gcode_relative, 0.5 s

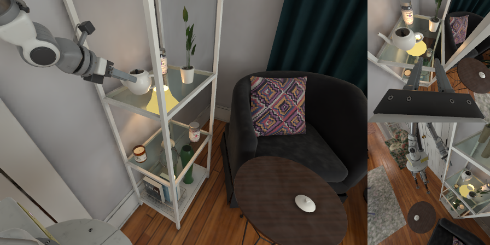R 467 219 1086, 81 2 -59, 6 -100 4, 30. Camera 113 -212 1304, 67 43 -61, 52 -85 -4

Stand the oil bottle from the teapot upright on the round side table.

G91 G1 X69.0 Y83.1 Z-3.2 A1.5 B-1.0 C8.7 S29.7
